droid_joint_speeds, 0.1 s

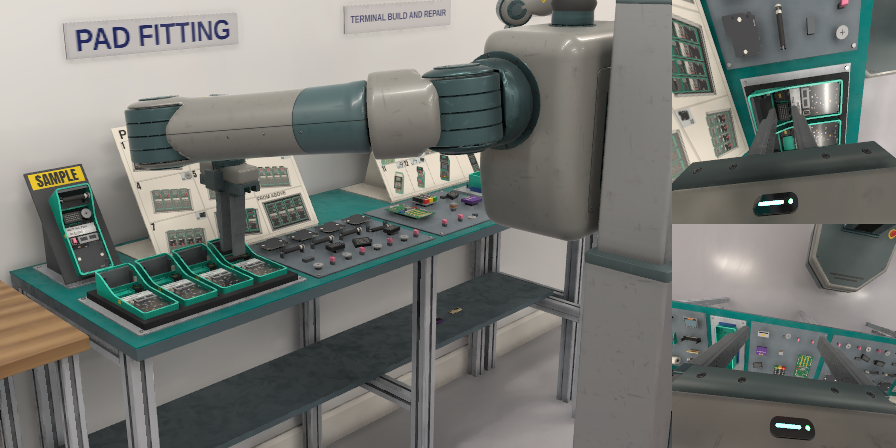R joints -21 119 18 126 -70 70 -138, 438 -414 214, 0 0 -100, 0 100 0, 128. L joints 83 38 -91 95 -96 85 -33, 636 208 49, 0 0 -100, -100 2 0, 27. Torso joints 621. Base. Camera -617 1140 572, 69 -66 -30, -70 -72 -1

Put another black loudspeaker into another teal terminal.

[-0.01, 0.00, 0.00, -0.01, 0.00, 0.00, 0.00, 0.00, 0.02, -0.25, 0.02, 0.15, 0.00, 0.07, 0.27, 0.79, 0.000, 0.000, 0.000, 0.00]
